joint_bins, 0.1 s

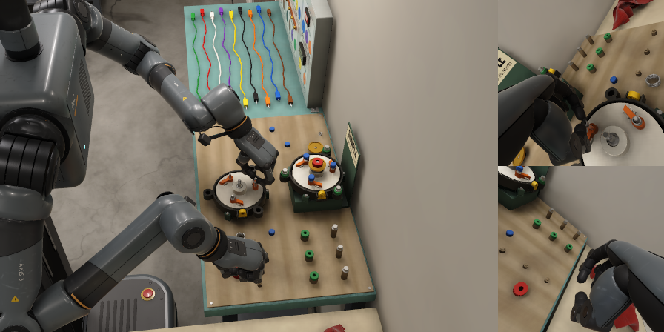R joints -17 36 -7 142 19 -80 28, 429 -280 117, 0 0 -100, 100 1 0, 4, tips 17 31 108, 25 61 109, 6 44 75, -13 40 67. L joints 24 36 -52 119 22 -69 34, 493 14 65, 0 0 -100, -83 56 0, 0, tips 17 -34 107, 25 -55 109, 6 -45 64, -14 -42 56. Torso joints 725. Base. Camera 367 -922 1148, 7 67 -74, 99 -10 1

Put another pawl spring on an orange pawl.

128 128 128 128 128 128 128 11 128 128 128 128 128 128 128 128 128 128 128 128 128 128 128 127 128 129 128 1 128 128 128 128 128 128 128 128 128 128 128 128 128 128 128 128
